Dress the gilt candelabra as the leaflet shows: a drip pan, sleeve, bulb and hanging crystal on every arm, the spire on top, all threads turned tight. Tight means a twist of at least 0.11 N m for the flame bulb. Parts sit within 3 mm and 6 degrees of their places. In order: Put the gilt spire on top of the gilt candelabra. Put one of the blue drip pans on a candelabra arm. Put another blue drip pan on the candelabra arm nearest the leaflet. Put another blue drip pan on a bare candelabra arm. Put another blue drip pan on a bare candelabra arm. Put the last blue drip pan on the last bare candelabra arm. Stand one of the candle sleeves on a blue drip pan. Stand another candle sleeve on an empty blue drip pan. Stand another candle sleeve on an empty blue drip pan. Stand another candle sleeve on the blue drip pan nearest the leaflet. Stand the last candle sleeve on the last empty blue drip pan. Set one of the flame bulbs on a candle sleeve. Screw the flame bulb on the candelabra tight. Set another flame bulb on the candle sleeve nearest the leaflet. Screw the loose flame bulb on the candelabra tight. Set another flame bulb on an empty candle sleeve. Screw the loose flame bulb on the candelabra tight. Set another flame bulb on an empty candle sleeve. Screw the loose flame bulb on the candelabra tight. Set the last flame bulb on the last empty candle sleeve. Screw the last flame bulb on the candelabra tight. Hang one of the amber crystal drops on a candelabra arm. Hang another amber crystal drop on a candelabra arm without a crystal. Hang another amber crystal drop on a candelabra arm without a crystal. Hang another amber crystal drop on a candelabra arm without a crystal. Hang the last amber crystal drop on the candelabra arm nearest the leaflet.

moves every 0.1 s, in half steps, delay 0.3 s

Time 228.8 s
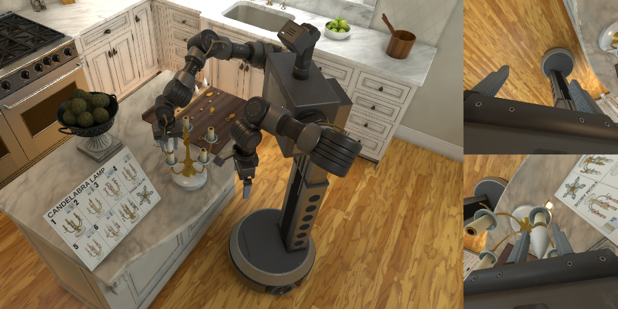C547 R444763500499600500413499451041e477675554 L515729432500600500477500597110e568656400

R500500500500416500500
R500500500500444500500
R502500501500474500500
hold
hold
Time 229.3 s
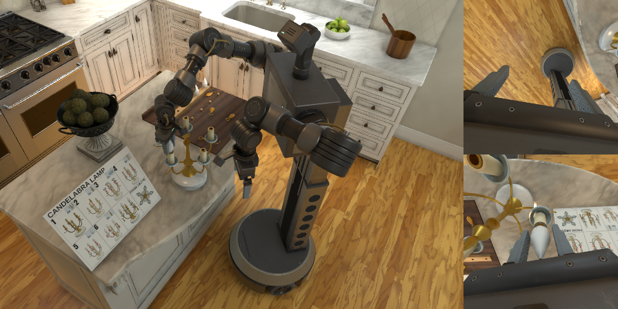C547 R444763500500600499475499403041e479672553 L515729432500600500477500597110e568656400

hold
R499500502500502500484
hold
hold
hold
R500500500500514500500
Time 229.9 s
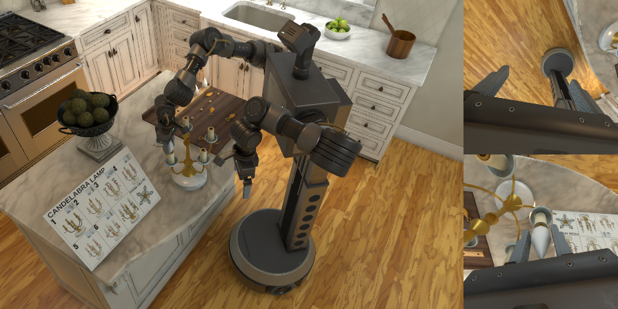C547 R444763500500600499476499403030e479672553 L515729432500600500477500597110e568656400

R500500500500540500500
R500500500500568500500
R500500500500590500500
R500500500500604500500
R500500500500608500500
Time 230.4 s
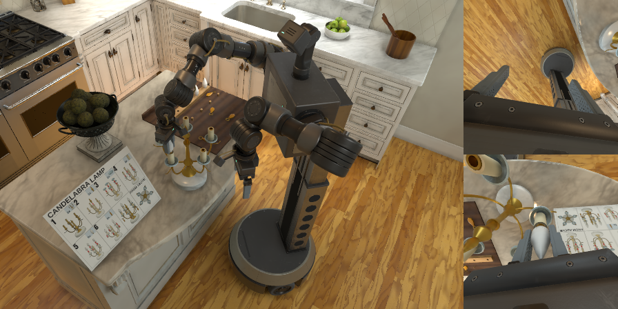C547 R444763500500600500443500418030e478673554 L515729432500600500477500597110e568656400

R500500500500608500500
R500500500500608500500
R500500500500608500500
R500500500498608499500e492512504
R500500500497608501500e495504502
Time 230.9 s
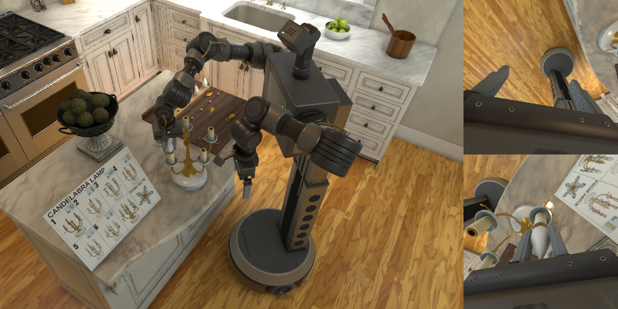C547 R444763500500600501400500491030e475679554 L515729432500600500477500597110e568656400

R500500500500608500500e500500500
R500500500500608500500e501500498
R500500500500610500500e500502500
R500500500500610500500e500502500
R499500502500608500500e500500500
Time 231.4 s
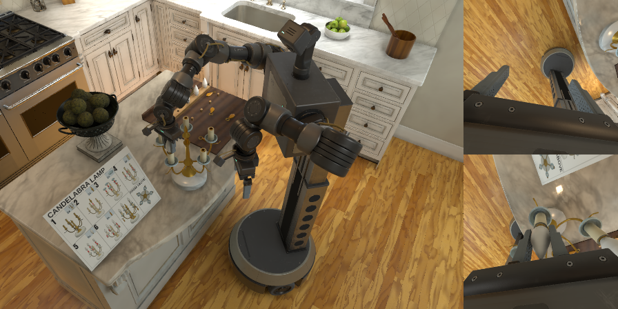C547 R444763500500600500446500584030e474681554 L515729432500600500477500597110e568655399

R499500502500608500500e500500500
R499500502500608500500e499502497
R499500502500610500500e499498502
R499500502500608500500e500496500
R499500502500610500500e501498498
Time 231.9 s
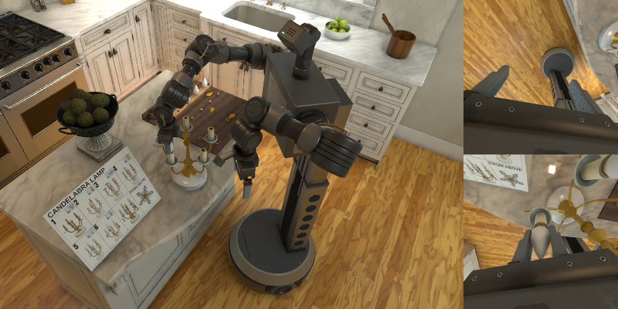C547 R444763500501600500541500591030e474682554 L515729432500600500477500597110e568656400

R499500502500610500500e500500500
R499500502500608500500e499500502
R499500502500608500500e498502499
R499500502500608500500e500500500
R499500502500608500500e500500500
